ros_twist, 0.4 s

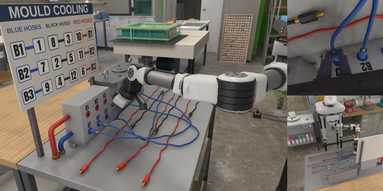R 853 171 53, 49 1 -87, 0 100 1, 14. Base. Camera 424 891 489, 35 -85 -38, -93 -38 -2

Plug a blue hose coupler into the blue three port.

twist: {linear: {x: 0.023, y: -0.001, z: 0.000}, angular: {x: 0.00, y: 0.00, z: 0.00}}
gripper: {position: 0.000}
cmd_vel: {linear: {x: 0.000, y: 0.000}, angular: {z: 0.000}}
